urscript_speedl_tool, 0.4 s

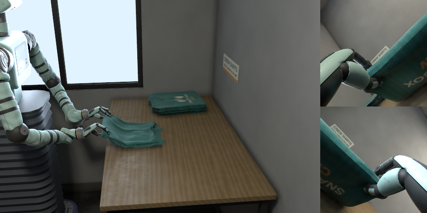R -276 774 1509, 87 49 8, 49 -87 5, 4, tips 13 29 105, 20 44 106, 2 46 107. L -295 773 1720, 87 49 9, -49 87 -5, 2, tips 12 -30 105, 17 -45 106, 3 -45 107. Base. Camera 856, 0 38 92, 100 0 0

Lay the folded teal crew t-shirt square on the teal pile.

speedl(in_tool([0.000, 0.024, 0.002, 0.01, 0.00, 0.00]), a=5) # right
rq_move(255) # right
set_thumb([0.000, 0.000, 0.000]) # right
set_index([0.000, 0.000, 0.000]) # right
set_middle([0.000, 0.000, 0.000]) # right
speedl(in_tool([-0.001, -0.023, 0.002, -0.03, 0.00, 0.00]), a=5) # left
rq_move(255) # left
set_thumb([0.000, 0.000, 0.000]) # left
set_index([0.000, 0.000, 0.000]) # left
set_middle([0.000, 0.000, 0.000]) # left
set_base([0.000, 0.000, 0.000])
